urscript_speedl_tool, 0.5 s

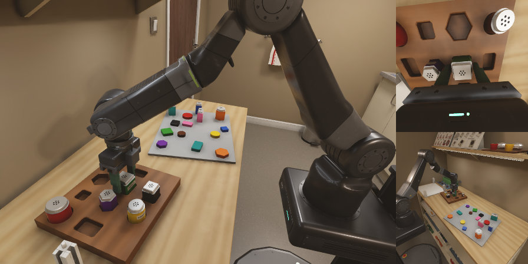R -173 442 464, 0 100 0, 34 0 94, 54. Camera 497, 4 50 87, 100 -8 0

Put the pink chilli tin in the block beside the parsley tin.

speedl(in_tool([-0.001, 0.014, -0.082, 0.00, 0.00, 0.00]), a=5)
rq_move(130)
